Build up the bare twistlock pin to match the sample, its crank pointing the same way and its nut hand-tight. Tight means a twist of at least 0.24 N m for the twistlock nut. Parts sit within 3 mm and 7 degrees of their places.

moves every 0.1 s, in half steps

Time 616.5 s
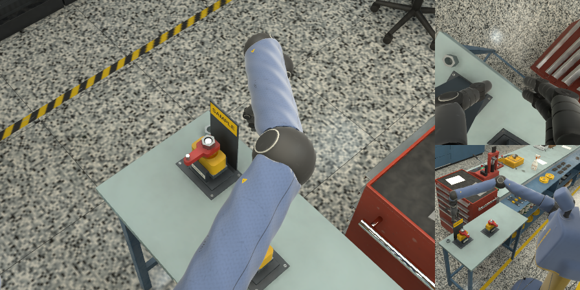C557 R533851498498600497598502480063t500457677i515542678m485542678e527729391

R429524578504480499500
R414524562503482497500
R399524544503482497500
R396526524503484497500
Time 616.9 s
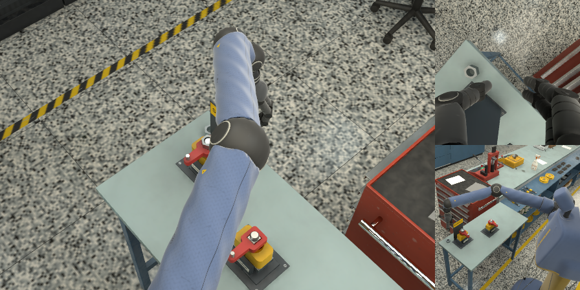C557 R518856510499600498600501492063t500457677i515542678m485542678e507738402

R402530511504486499500
R418532503504490499500
R451536499
R476536498
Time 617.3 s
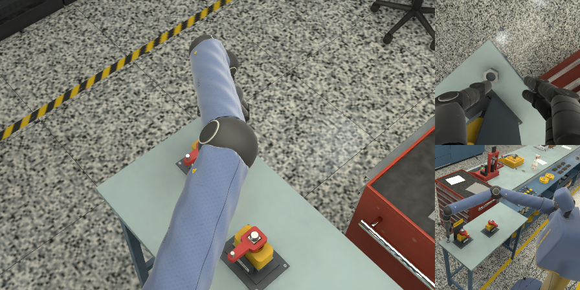C557 R501865511500600499600500499063t500457677i515542678m485542678e502740404

R493522498502500499500
hold
hold
hold
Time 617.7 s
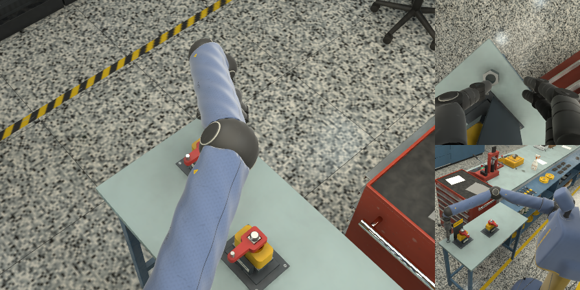C557 R500866511500600500600500500063t500457677i515542678m485542678e502742404

hold
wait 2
R499498496
hold
hold
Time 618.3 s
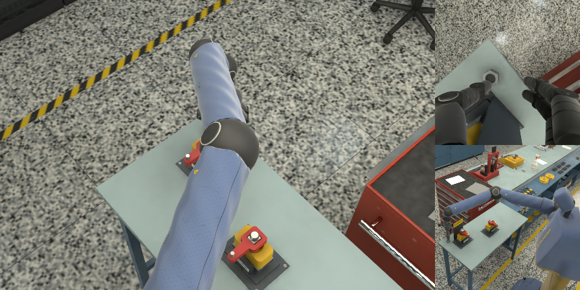C557 R500867511500600500600500500063t500457677i515542678m485542678e502742404

hold
R499504503
R500512506
R500518506
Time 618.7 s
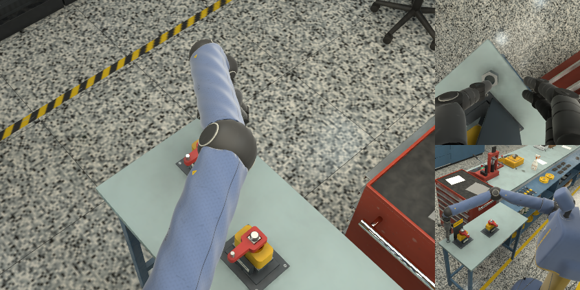C557 R501867512500600500600500500063t500457677i515542678m485542678e501743405

R498520501
R499516498
R497510499
R494506500
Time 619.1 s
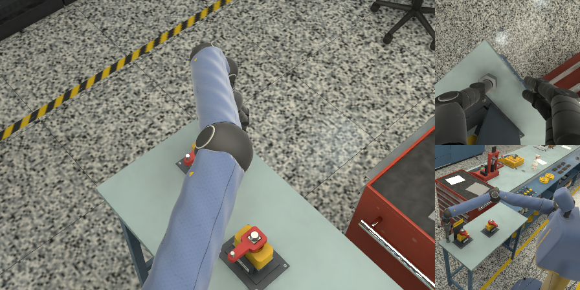C557 R501872513500600500600500500063t500457677i515542678m485542678e499747406

R489502504
R484498508
R480496510
R481498507
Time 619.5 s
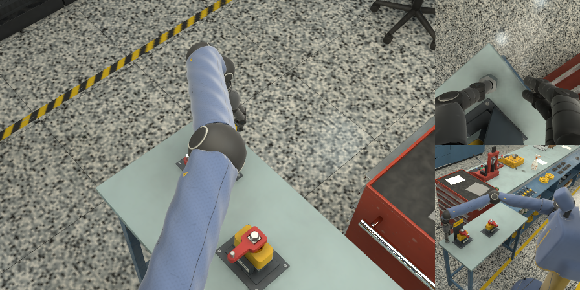C557 R498872515500600500600500500063t500457677i515542678m485542678e495749407

R487494505
R493476503
R491460499
R473462497500498500500
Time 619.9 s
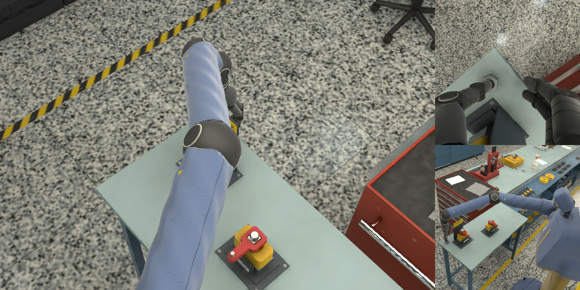C557 R496868516500600500600500500063t500457677i515542678m485542678e494746407

R454476496
R447490496500498500500
R454500498
R473502497
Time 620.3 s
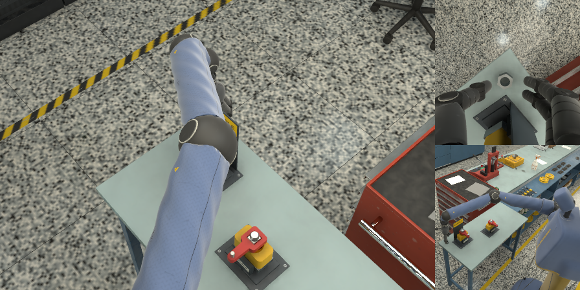C557 R487866516500600500600500501063t500457677i515542678m485542678e491743408

hold
hold
hold
R499508496500506500500t500504500i500496500m500495500
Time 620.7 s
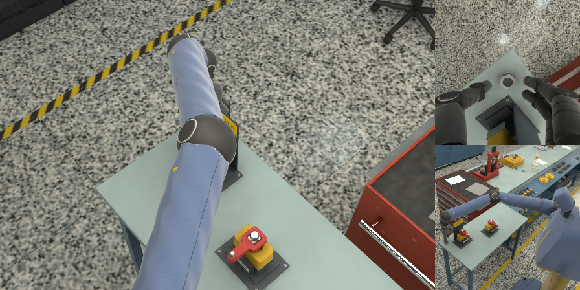C557 R486866516500600500600500501063t500457677i515542678m485542678e491743408

R498520494500514500500t500505500i500495500
R496528495500512500500t500505500m500494500
R499526498500508500500t500505500i500495500m500494499
R497522499t500505500i500495500m500494499
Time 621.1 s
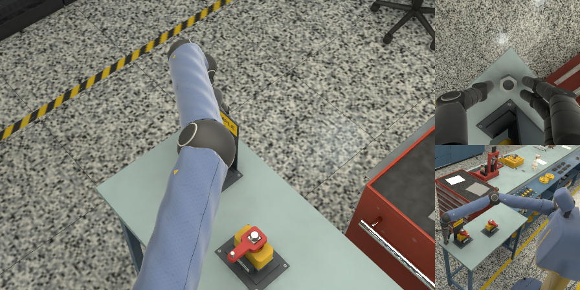C557 R486871516500600500600500494054t500461677i515537678m485537679e491748408

R497516497t500505500i500495500m500494500
R499506496t500505500i500495500
R499500496t500505500i500495500m500496500
Rt500505500i500495500m500495500
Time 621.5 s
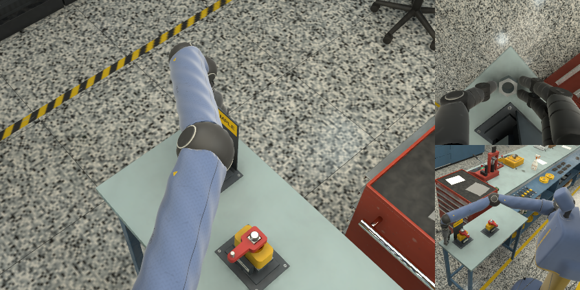C557 R486874516500600500600500493040t500468677i515531678m485530678e490750408

Rt500505500i500495500m500495500
Rt500505500i500495500m500495500
Rt500505500i500495500m500495500
Rt500502499i500499499m500498499
Rt500507497i500495498m500494498
Rt500512496i500491497m500491497
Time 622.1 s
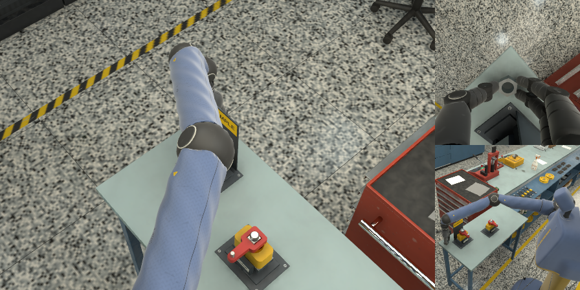C557 R486874516500600500600500493031t500473676i515526678m485526678e490750408

Rt500514495i500490497m500490496
Rt500513496m500489497
Ri500490497
R499492496
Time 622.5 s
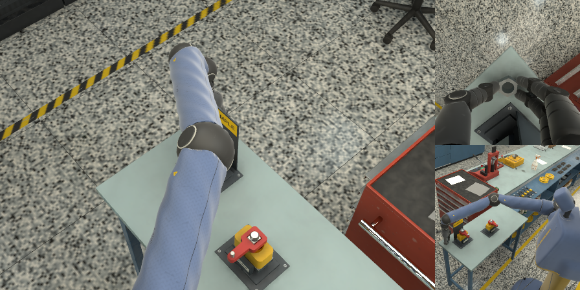C557 R486874516500600500600500493030t500474676i515526677m485526678e490750408

R497476499
R496454501
R495430504e482482504
R495412508500498500500
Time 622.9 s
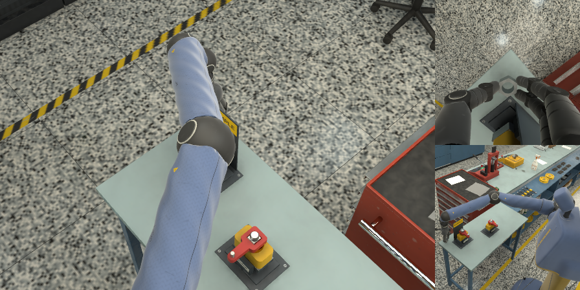C557 R486863517500600500600500493030t500474676i515526677m485525678e491745408

R494396513500496500500
R492392514499496498500
R491388516499494498500
R490388514498494501500
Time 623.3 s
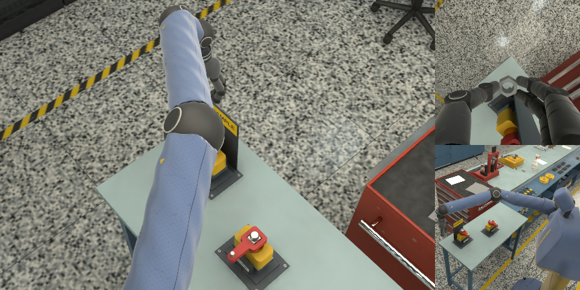C557 R484840521500600500600500497030t500474676i515526677m485525678e485733408

R495388508498494501500
R496390501e448472504
R503390486499496498500e480452492
R506400466500494500500e516436481
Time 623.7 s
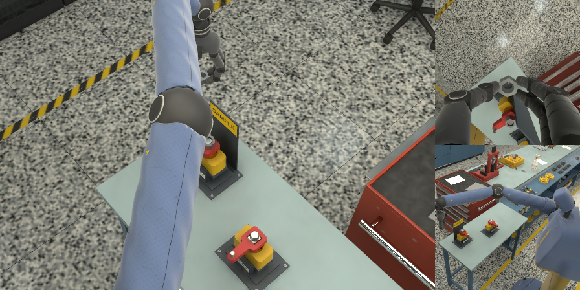C557 R484817521500600500600500501030t500474676i515526677m485525678e480721406

R519416437498492501500
R525436418498494501500
R528458404498494501500
R528474398498492501500
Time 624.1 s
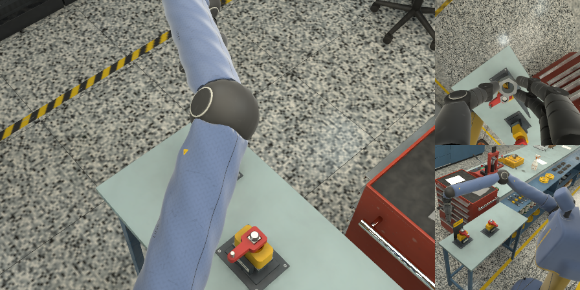C557 R490805504500600501600500506030t500474676i515526677m485525678e500701394

R529484393498492501500
R528490391498494501500
R530492391496492501500
R530492391496492501500
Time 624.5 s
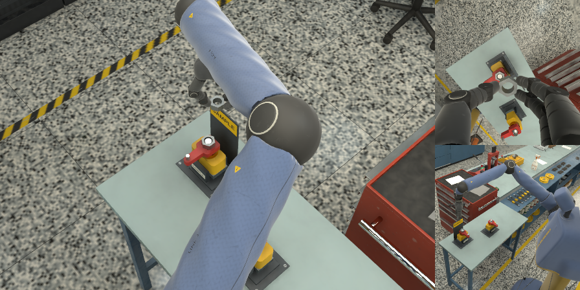C557 R497803481501600501599499512030t500474676i515526677m485525678e523690378

R529492393498492501500
R528492391498492501500
R530490391498494501500
R530492391496494501500
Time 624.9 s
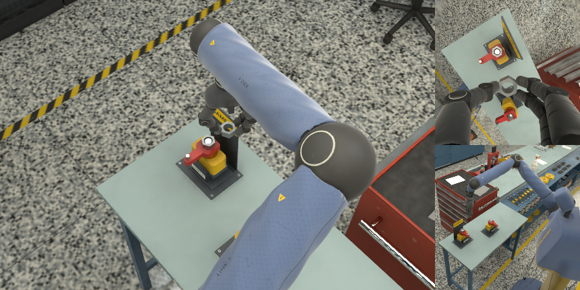C557 R504801458501600501599499517030t500474676i515526677m485525678e540685360

R530490391496492501500
R529492393498492501500
R529492393498494501500e557492417
R530492391498494501500e553494414
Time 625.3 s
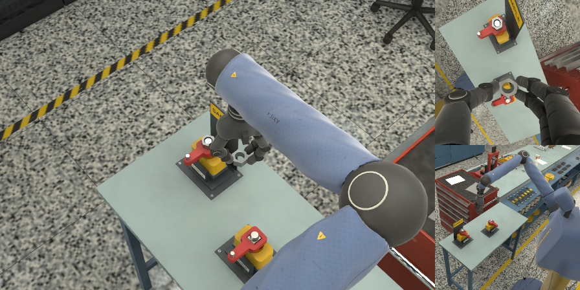C557 R511799436500600501597499523030t500474676i515526677m485525678e554682341

R530498391498494501500e553500414
R529508393496494501500
R527528400496494501500
R523550413498494501500
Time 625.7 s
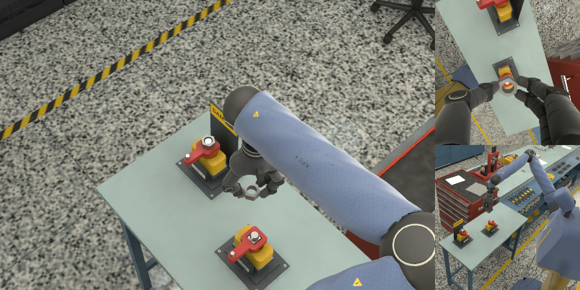C557 R518803414500600501596500527030t500474676i515526677m485525678e566683323

R517576432497494499500
R512594451497496499500e533550490
R505592473498498501500e526554507
R499586485500498500500e533576513
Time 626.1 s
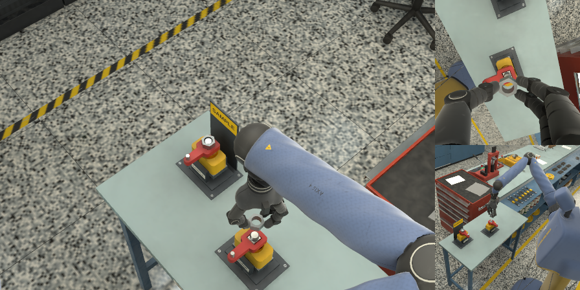C557 R521821405500600500595500530030t500474676i515526677m485525678e573693319

R498566494500498500500e529572515
R499548496500498500500
R497524499
hold
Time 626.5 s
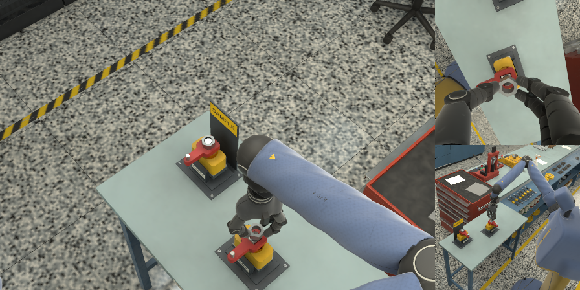C557 R521833405500600499595500531030t500474676i515526677m485525678e577703322

hold
hold
hold
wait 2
R496496501
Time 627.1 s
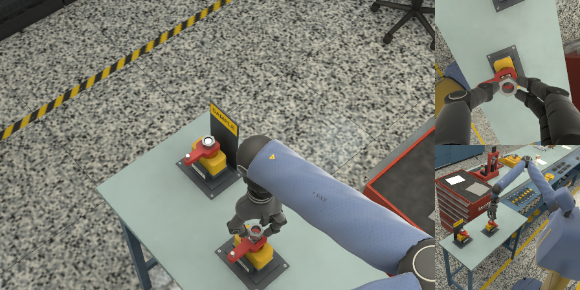C557 R521832405500600500595500531030t500474676i515526677m485525678e577703322

hold
R496496500
hold
hold
R497500497
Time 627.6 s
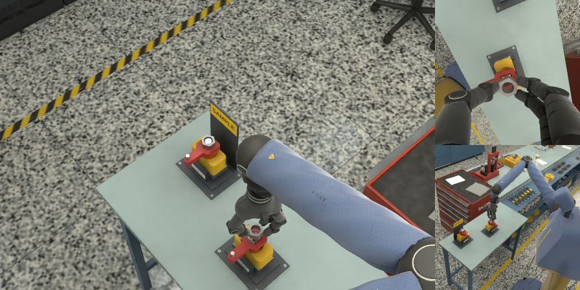C557 R521832405500600500595500531030t500474676i515526677m485525678e577703323

R494504496502500499500
R494508496
R497508497
R497508499
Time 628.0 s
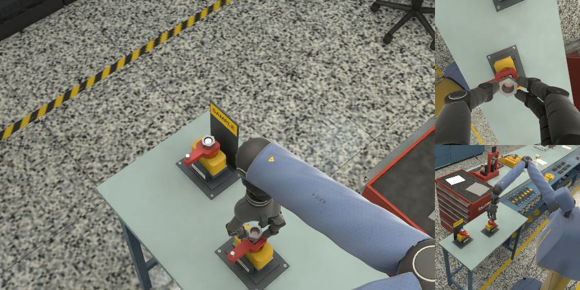C557 R520834404500600500595500531030t500474676i515526677m485525678e577704323

R497508499
R497506499
R497504499
hold
hold
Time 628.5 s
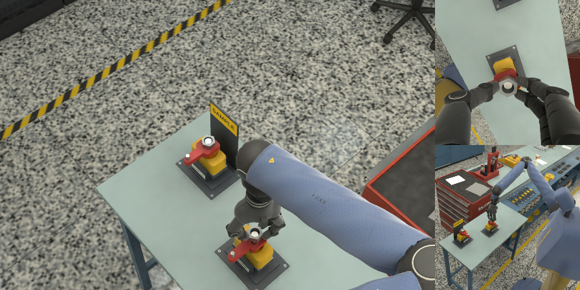C557 R521836405500600501595500531030t500474676i515526677m485525678e577705323

R497502497500540500500
R497502497500582500500e506518500
R497502499500598500500
R497500499500600500500
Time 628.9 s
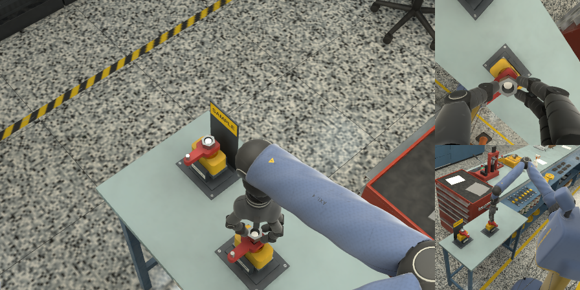C557 R520836405500600500599500484029t500474676i515526677m485525678e578707323

R497500499500600500500e508520499
R497502499500600500500
R497502499500600500500e506518500
R497500499500600500500
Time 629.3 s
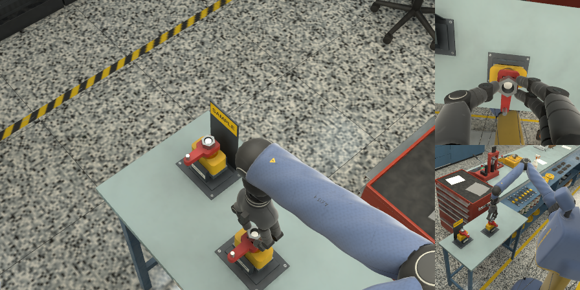C557 R520836405500600500563500422029t500474676i515526677m485525678e579710323

R497500499500600500500e506518500
R497502499500600500500
R497502499500600500500e506520500
R497500499500600500500
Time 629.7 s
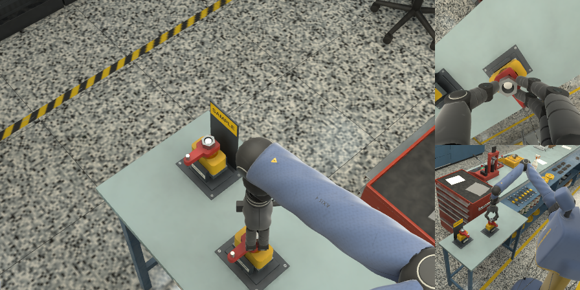C557 R521836405500600500495500400029t500474676i515526677m485525678e580713323

R497500499500600500500e507518497
R497502499500600500500
R497502497500598500500e509520495
R499500496500600500500
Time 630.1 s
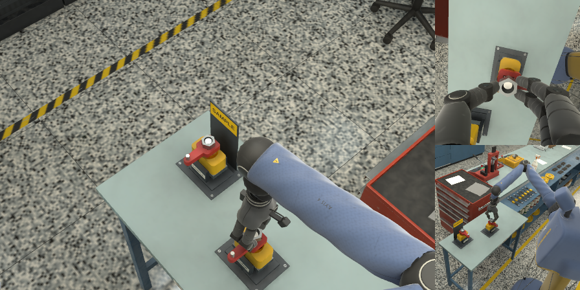C557 R521836405500600500436500424029t500474676i515526677m485525678e581716323

R499500496500598500500e505514496
R497502497500598500500
R497502497500600500500
R497500497501600502500e505518496
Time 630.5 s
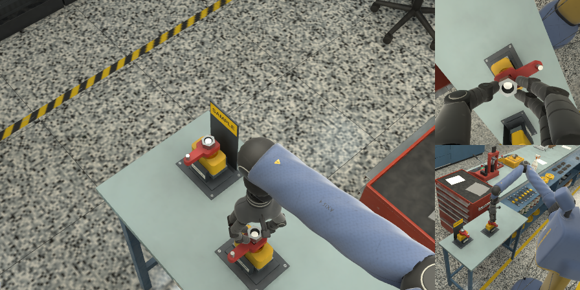C557 R521837405500600500400500495029t500474676i515526677m485525678e583719322

R497500497500600500500
R497502497500598500500
R497502497500598500500e507518495
R497500497500598500500
